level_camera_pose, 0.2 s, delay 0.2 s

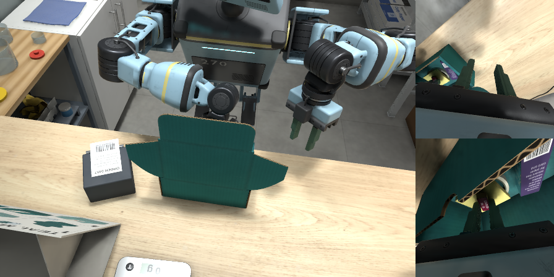R -12 718 513, -31 87 -39, 78 0 -63, 16. L 243 586 505, -2 99 -14, 59 -10 -80, 39. Base. Camera 765, 2 76 65, 100 -3 0
R497680378469587461578500437016 L561646376498599486559490420039 B500500500

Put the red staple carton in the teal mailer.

R497680378469587461578500437031
